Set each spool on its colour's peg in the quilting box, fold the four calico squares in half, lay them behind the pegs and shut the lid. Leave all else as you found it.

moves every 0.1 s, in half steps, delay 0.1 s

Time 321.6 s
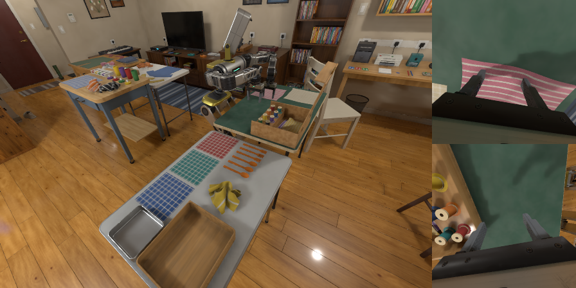C539 R560650557500600500419500558078e511593504 L603678626501600501419500558078e619614695

L471504458
L471504458
L471504458
R500500500 L471504458
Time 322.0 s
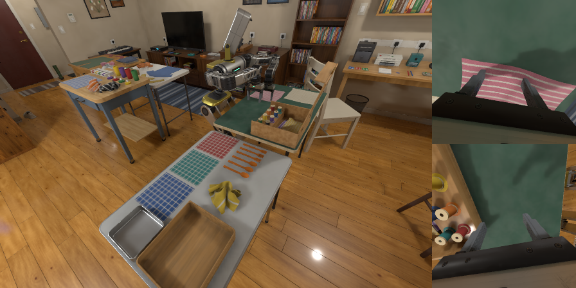C539 R560650557500600500419500558078e511593504 L597678617501600501419500558078e624617684

L471504460
L471504460
L471504460
L473504462
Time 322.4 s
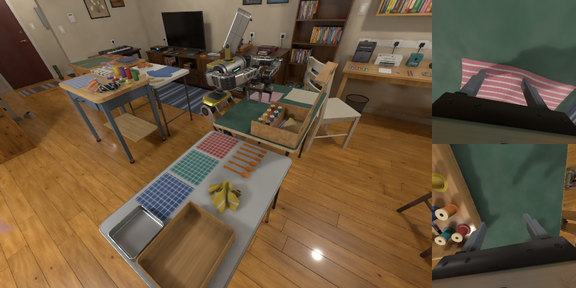C539 R560650557500600500419500558078e511593504 L592678609501600501419500558078e627620672

L477504468
L480504472
L482504474
L484504478
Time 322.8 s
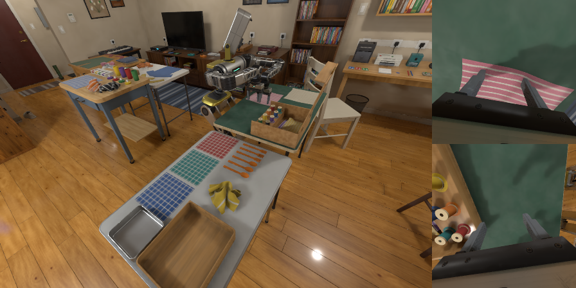C539 R560650557500600500419500558078e511593504 L587678603501600501419500558078e627621662

L486504484
L492504490
hold
hold
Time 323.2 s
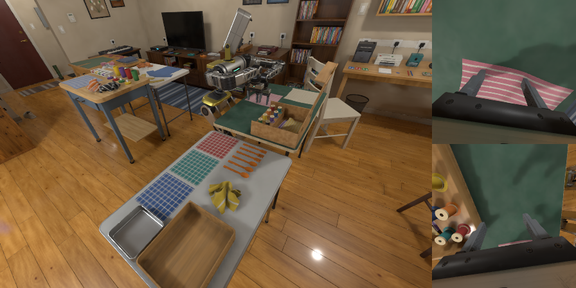C539 R560650557500600500419500558078e511593504 L585678600500600500419500558078e627622658

R502502502 L498490498
R504504506 L500478500
R508508516 L506474508
R512510526 L514476518
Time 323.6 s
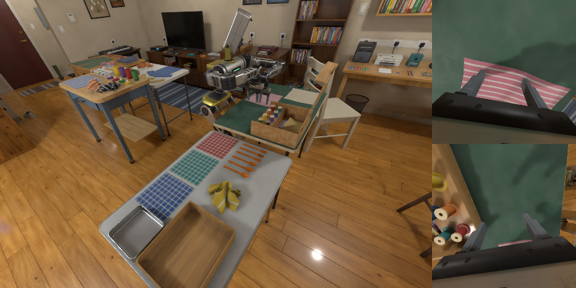C539 R560650558500600500419500558078e512593504 L585676599500600500419500558078e627621657

R517516542e546496523 L523476532
R523522556 L531478544
R529528568 L539482555
R535530575 L543486561
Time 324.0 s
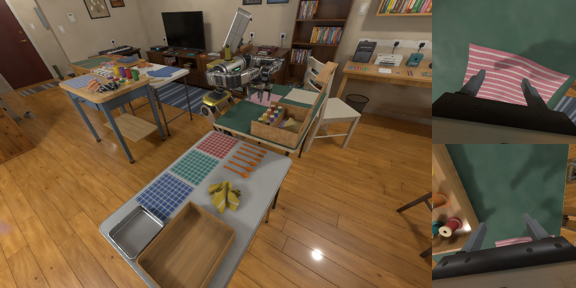C539 R564653566500600500419500558078e521593509 L589671606500600500419500558078e628617667

R535530573500502500500 L543490559500502500500
R533530569500504500500 L539496555500504500500
R533530565500506500500 L537504553502506500500
R535530565500506500500 L537508553500506500500
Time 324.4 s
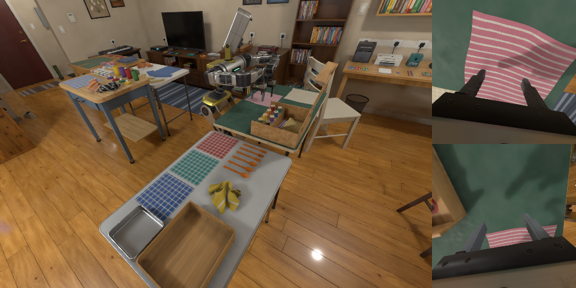C539 R571660581499600500420500559078e536596519 L598669618500600499420500559078e623614686

R537528565500506498500 L537510553500506500500
R535528565 L537508553500506500500
R535530563502504498500 L537508551500504500500
R533528559502506500500 L535508551500504500500
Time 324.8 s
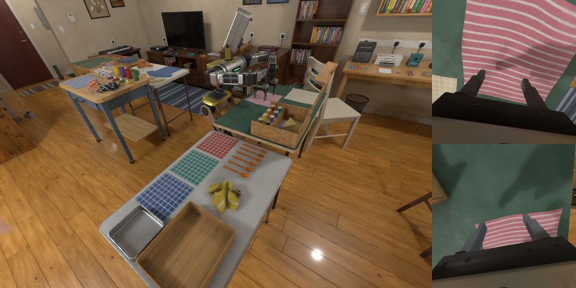C539 R579666595499600499422500563078e547600532 L606670629500600499422500563078e615612701

R527522548 L529508542500504500500
R519516536500504498500 L522506530500504500500
R510510518500502498500 L512502514
R504504506
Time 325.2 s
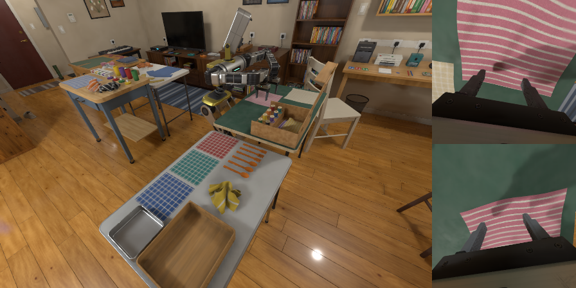C539 R584671606499600500424500565078e553603542 L612672638499600499424500566078e608609710

L500500500
hold
L498502500
R496510496 L496510498
R492522494 L492520496502500498500
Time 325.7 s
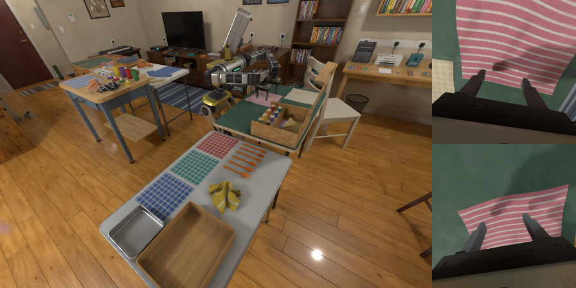C539 R585672607500600500424500565078e553604543 L613672639500600499425500566078e608609711

R490526494 L492524496
R492524494 L492522496
R494514496 L496514498500498500500
hold
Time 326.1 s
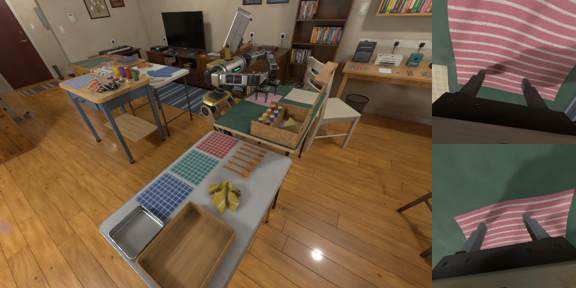C539 R583676605500600500424500565078e553606542 L611677638500600500425500566078e609610709

R500500500
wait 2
R500502500 L500502500
R500506500 L500504500
R500508500 L500506500
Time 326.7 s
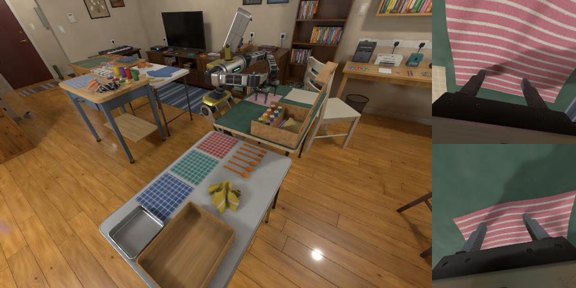C539 R583677605500600500424500565078e553606542 L611677638500600500424500565078e609611709

R500508500 L500506500
R500508500 L500504500
R500508500 L500504500
L500506500
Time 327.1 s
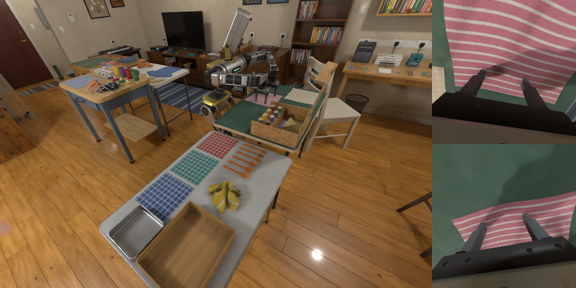C539 R583678605500600500424500565078e553607542 L611678638501600500424500565078e609611709

R500508500500500500492 L500506500500500500493
hold
hold
hold
R500508500500500500490 L500506500500500500490
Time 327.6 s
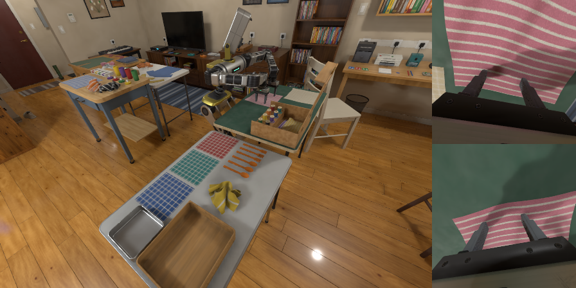C539 R583678605500600500424500565071e553607542 L611678638501600501424500565071e609611709

R500506500
R500506500500500500492 L500506500500500500492
hold
R500508500500500500492 L500504500500500500492
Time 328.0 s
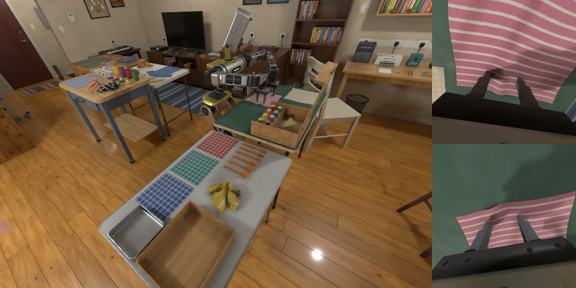C539 R583678605500600500424500565055e553607542 L611678638501600501424500565055e610611709

hold
R500506500500500500490 L500506500500500500491
hold
R498508500500500500493 L502506500500500500492
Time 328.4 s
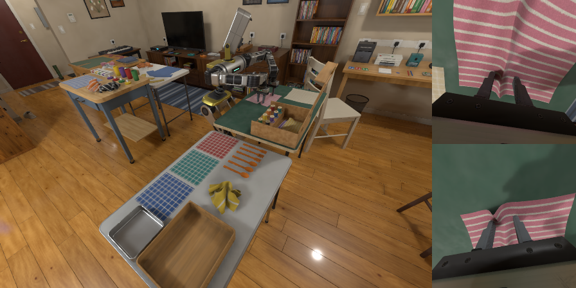C539 R583678605500600500424500565038e553607542 L611678638501600501424500565039e610611709

hold
R498508500500500502490 L502506500500500500491
hold
R498506500500500500493 L500504500500500500492
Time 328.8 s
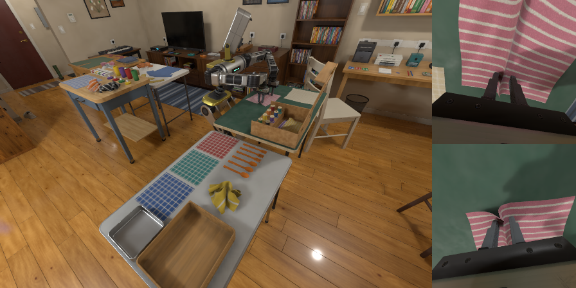C539 R583678605500600500424500565023e553607542 L611678638501600501424500565024e610611709

hold
R498508500502500500492 L500506500500500500493
hold
R498508500500500502500 L500506502500500502497
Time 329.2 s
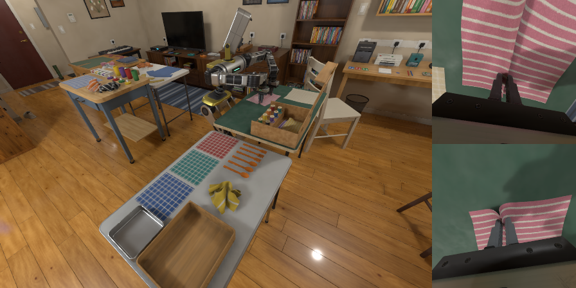C539 R583678605501600500424501565008e553607542 L611678638501600500424500565010e610611708

hold
L500506502500500500500
hold
hold
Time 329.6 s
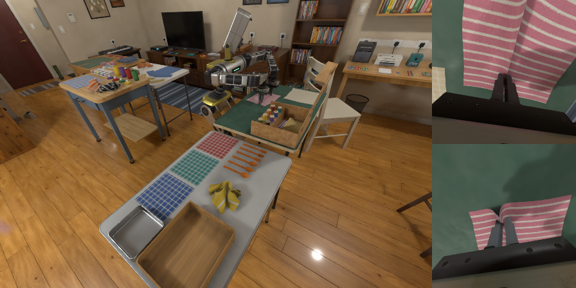C539 R583678605500600500424500565008e553607542 L611678638501600500424500565005e610611709

hold
L500508502
hold
hold
hold
hold
hold
L500506502
hold
hold
L500508502
hold
hold
hold
hold
hold
L500506502
hold
L500508502
hold
hold
hold
hold
hold
L500506502
hold
L500508502
hold
hold
hold
hold
hold
L500506502
hold
L500508502
hold
hold
hold
hold
hold
L500506502
hold
L500508502
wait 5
L500506502
hold
L500508502
hold
hold
R500496498 L502496500
R502484496 L504484500
R506472494502500500495 L506474496500502502495
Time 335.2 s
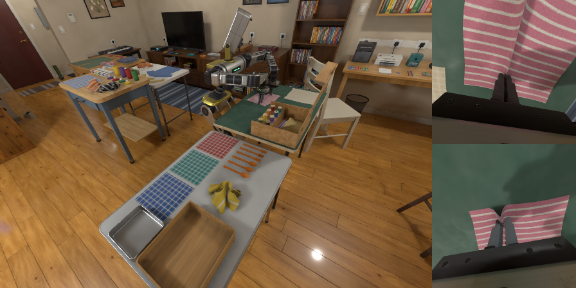C539 R583678605500600500424500565007e553607542 L611677638500600500424500565004e610611709

R506470494 L506470496
R506470494 L506470494
R506468496 L506468496
R506462496 L506462496
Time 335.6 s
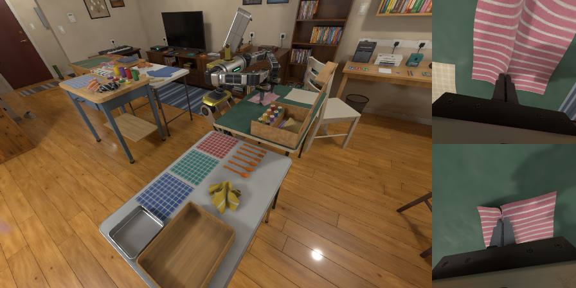C539 R584671604500600501424500565002e552604540 L613671637500600500425500566002e610610708

R506458494 L506458496
R506454494 L508456494
R508454494 L508456494
R508454494 L508454494
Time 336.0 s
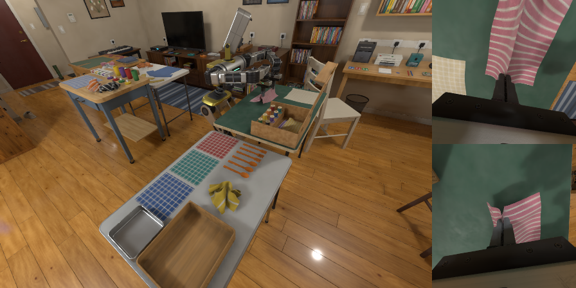C539 R586662603500600501424499565002e551599540 L614662636500600500425500566002e610609708

R506456494 L506454494
R506456494 L506456494
R508454494 L508456494
R508454494 L508456494
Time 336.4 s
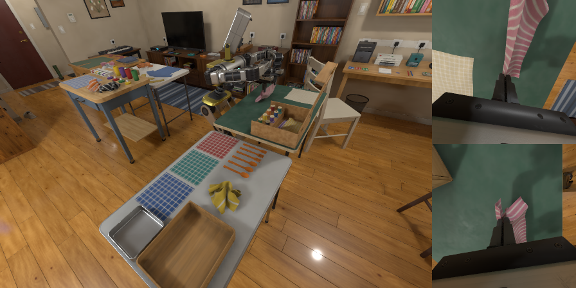C539 R587653602500600501424500565002e551595539 L615653635500600500425500566002e612608706

R506458496 L506458496
R504474498 L504474498
hold
hold
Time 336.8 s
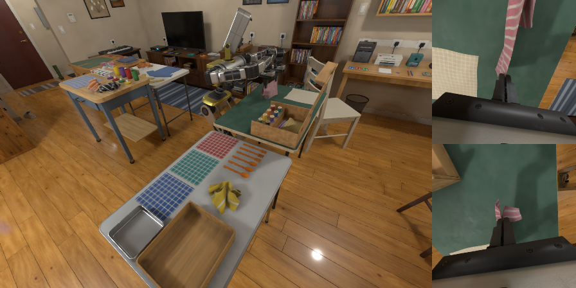C539 R589645601500600501424500565002e550591540 L617645634500600500425499566002e614607704

hold
hold
hold
hold
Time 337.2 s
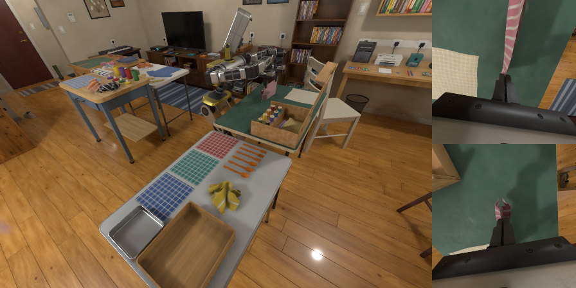C539 R589645601500600500424500565002e550591540 L617645634500600500425500566002e614607704

hold
hold
hold
hold
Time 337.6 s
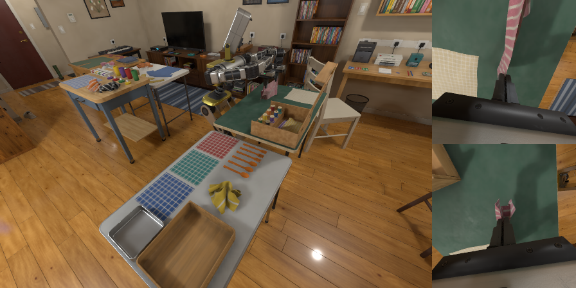C539 R589645601500600500424500565002e550591540 L617645634500600500425500566002e614607704

hold
hold
hold
hold
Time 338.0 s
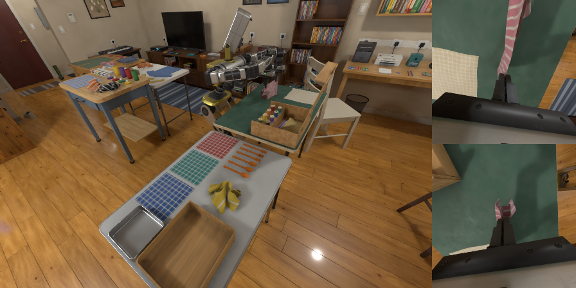C539 R589645601500600500424500565002e550591540 L617645634500600500425500566002e614607704

hold
hold
hold
hold
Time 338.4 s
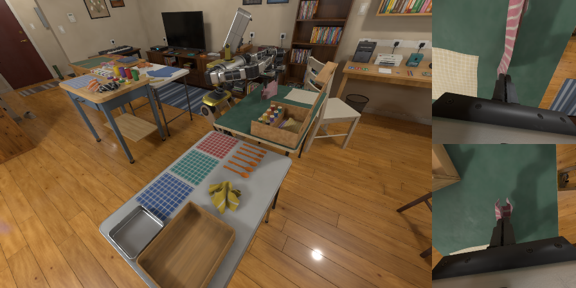C539 R589645601500600500424500565002e550591540 L617645634500600500425500566002e614607704

hold
hold
R502482494 L502480494
R506460488498500498500 L506460488498500498500
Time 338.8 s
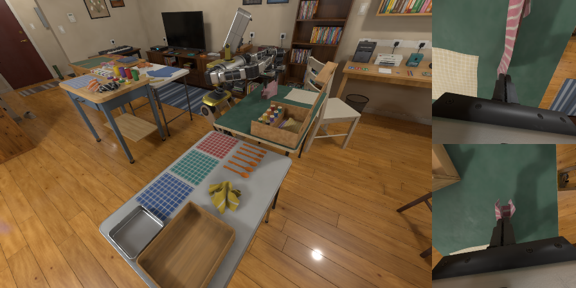C539 R589645601500600500424500565002e550591540 L617645634499600500425499566002e614607704

R508446484 L508448486
R508444484498500498500 L508444486498500498500
R508442484498500498500 L508440484496500498500
R508440482496500498500 L508440482e514476472
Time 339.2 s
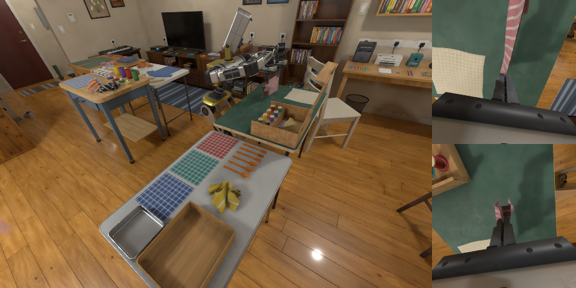C539 R590633598501600499424502565002e548586539 L618633631501600498425502566002e617605699

R506440478 L506442478498500498500e516474468
R506444472498500496500 L506444472496500498500e517474464
R503452460498500496500 L503452460496500498500e517470462
R501460450496498496500 L499462450496498498500e513458462
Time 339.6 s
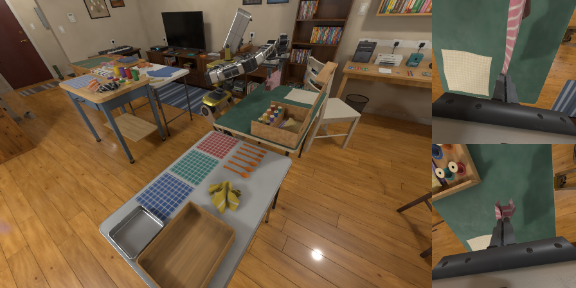C539 R592621592504600498424504565002e546580539 L620621625502600496425504566002e620600693

R497474440496498496500 L495474442496498496500e511456458
R495486436494498496500e465484461 L493484438494498496500e509464458
R493494434496498496500e459478461 L491494434494498496500
R493498432496498496500 L491498434494498496500
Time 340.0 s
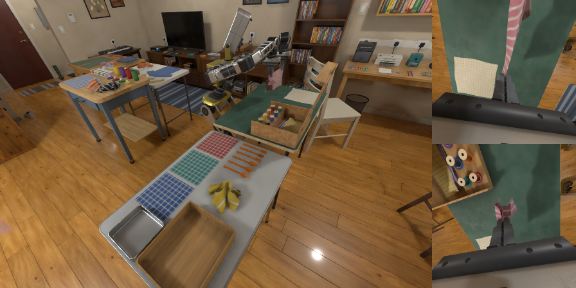C539 R591616580507600495424509564002e540577532 L618616613505600493424508564002e623591684

R491500430496498494500 L489500434494498496500
R491500432496498496500 L489500434494498498500
R491500432496498496500 L489500434494500496500
R491500432496498496500 L489500434494500496500
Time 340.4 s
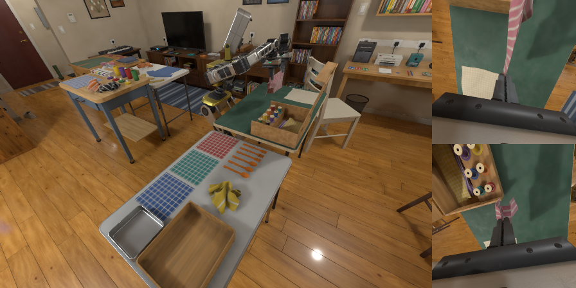C539 R589616565510599493423513563002e532576523 L616616599507599489423512563002e625588672

R491500430496498496500 L489500434494498496500
R491500430496498496500 L489500434494498498500
R491500432496498496500 L489500434494498498500e497486446
R491500432496498496500 L489500434494498496500e493482448
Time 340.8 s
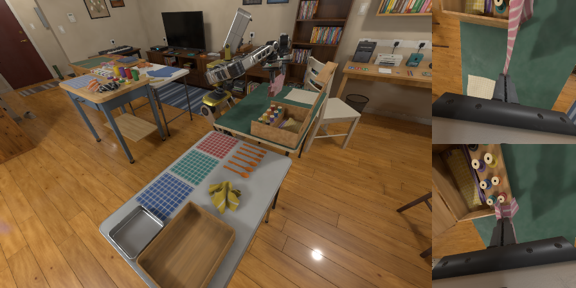C539 R587616550514599490422517561002e524578515 L614616584509599486423516562002e626586660

R493500432496498496500 L491500434494498496500e491486444
R493500432496498496500 L491500434494498496500
R491498432496498496500 L489500434494498496500
R491498432496498496500 L487500434494498496500
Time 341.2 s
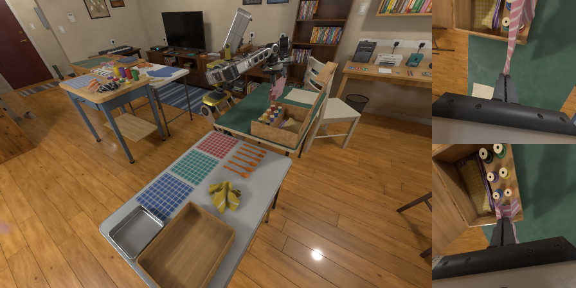C539 R586616536517598488422521559002e516581510 L612616570512598482423521560002e624584648

R491500430496498494500 L489500434494498496500
R491500430496498496500 L491500434494498496500
R491500432496498496500 L489498434494498496500
R493500432496498496500 L491498434494500496500
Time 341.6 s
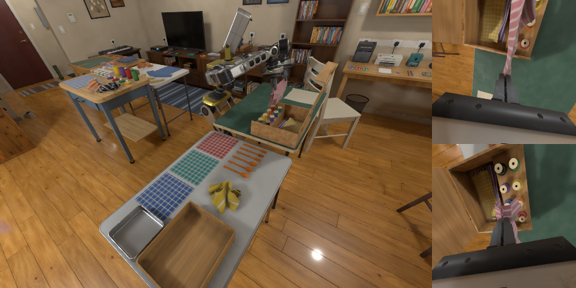C539 R584616523520597486422524557002e508583505 L610616558515597479422524558002e621583636

R495500430496500494500 L493500434494500496500
R497500432496498494500 L497502434494498496500
R505500434494498494500 L503502436494498496500
R513502436494498494500 L513500440492498494500
